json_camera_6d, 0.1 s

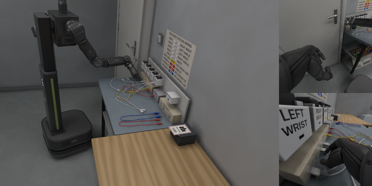R 3 -139 1871, 53 68 51, 22 47 -86, 5, tips 13 27 104, 13 53 105, 5 36 62, -8 34 55, -18 33 50. L -615 -505 2099, 8 100 -1, -95 7 -32, 15, tips 14 -20 90, 14 -58 91, 6 -37 62, -8 -34 56, -18 -33 50. Base. Camera 843, 10 -86 -49
{"right": {"position": [0.003, -0.139, 1.871], "rotation": [0.822, -0.560, -0.098, 0.217, 0.467, -0.857], "gripper": 0.005, "thumb": [0.013, 0.027, 0.104], "index": [0.013, 0.053, 0.105], "middle": [0.005, 0.036, 0.062], "ring": [-0.008, 0.034, 0.055], "little": [-0.018, 0.033, 0.050]}, "left": {"position": [-0.615, -0.505, 2.099], "rotation": [0.314, -0.033, -0.949, -0.946, 0.073, -0.316], "gripper": 0.015, "thumb": [0.014, -0.020, 0.090], "index": [0.014, -0.058, 0.091], "middle": [0.006, -0.037, 0.062], "ring": [-0.008, -0.034, 0.056], "little": [-0.018, -0.033, 0.050]}, "base": [0.000, 0.000, 0.000]}

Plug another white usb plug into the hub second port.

{"right": {"position": [-0.009, -0.143, 1.856], "rotation": [0.725, -0.679, 0.115, 0.534, 0.449, -0.717], "gripper": 0.017, "thumb": [0.013, 0.019, 0.104], "index": [0.013, 0.059, 0.105], "middle": [0.005, 0.036, 0.062], "ring": [-0.008, 0.034, 0.056], "little": [-0.018, 0.033, 0.050]}, "left": {"position": [-0.614, -0.504, 2.098], "rotation": [0.315, -0.032, -0.949, -0.946, 0.073, -0.316], "gripper": 0.015, "thumb": [0.015, -0.020, 0.090], "index": [0.014, -0.059, 0.092], "middle": [0.006, -0.037, 0.061], "ring": [-0.008, -0.034, 0.056], "little": [-0.018, -0.033, 0.050]}, "base": [0.000, 0.000, 0.000]}
